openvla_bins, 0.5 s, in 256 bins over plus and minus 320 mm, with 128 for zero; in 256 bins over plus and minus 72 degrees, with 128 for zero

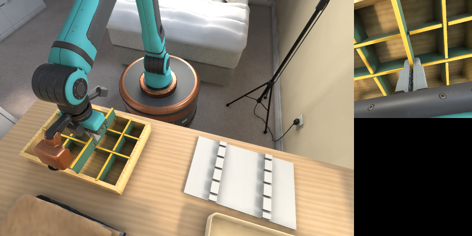R -262 58 582, -4 58 81, 95 28 -15, 4. Camera 616, 3 -55 -84

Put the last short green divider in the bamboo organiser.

127 135 137 131 129 127 0
